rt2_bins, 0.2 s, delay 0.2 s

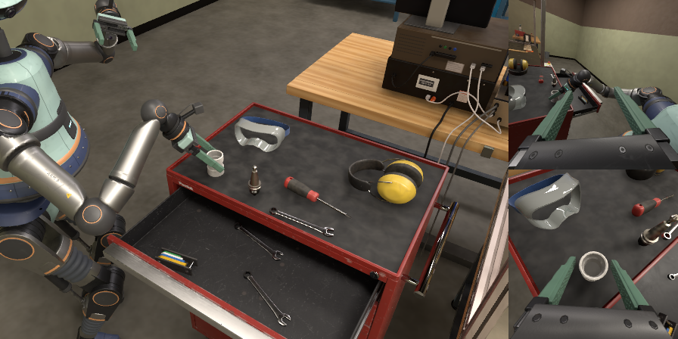R 549 -204 151, 64 3 -77, 6 -100 1, 68. L 320 53 405, 18 -98 -12, -91 -21 37, 80. Camera 461 -1133 868, 16 76 -63, 98 -21 0

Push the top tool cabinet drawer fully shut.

0 120 115 146 128 128 130 58 128 128 128 128 128 128 0
